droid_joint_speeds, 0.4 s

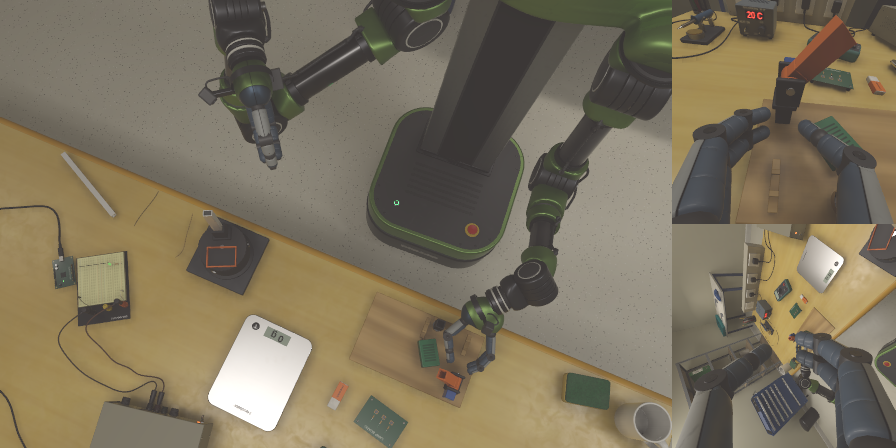R joints 44 60 128 -101 92 8, 500 -332 1256, 62 44 -65, -54 -37 -76, 25, tips 0 -22 145, 12 21 147, -12 21 147. L joints -1 2 118 45 -67 68, 644 133 819, 88 -3 -47, -4 -100 0, 30, tips 0 24 145, 12 -23 147, -12 -23 147. Torso joints 414. Base. Camera 813 -95 2130, -26 -10 -96, -36 93 0

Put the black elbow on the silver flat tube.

[0.00, 0.00, 0.00, 0.00, 0.00, 0.00, 0.80, 0.000, 0.000, 0.000, 0.000, 0.000, 0.000, 0.000, 0.000, 0.000, 0.00, 0.04, -0.08, 0.01, 0.03, -0.03, 0.76, 0.000, 0.000, 0.000, 0.000, 0.000, 0.000, 0.000, 0.000, 0.000, 0.000, 0.000, 0.000, 0.000]
